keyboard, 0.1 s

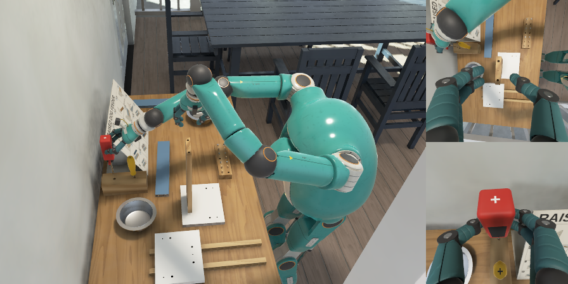R -381 1019 1043, -81 58 -10, -13 -1 99, 35, tips 0 -26 144, 12 26 146, -12 26 146. L -50 804 960, -13 95 28, 99 11 10, 44, tips 0 31 145, 12 -30 147, -12 -30 147. Base. Camera 1283, 2 68 73, 100 -4 0

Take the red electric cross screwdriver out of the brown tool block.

R> d3 r8 s2 i1 q1 x15
